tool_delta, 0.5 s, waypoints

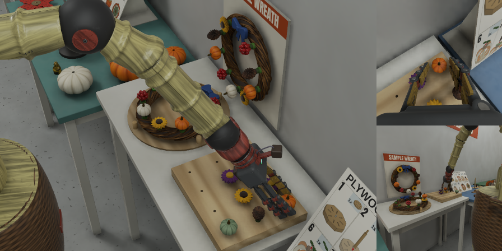R 207 1121 891, 58 81 -8, -13 0 -99, 59. Base. Camera 1151, -2 69 72, 100 3 0

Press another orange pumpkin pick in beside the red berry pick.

R500500500500500500460 B500500500
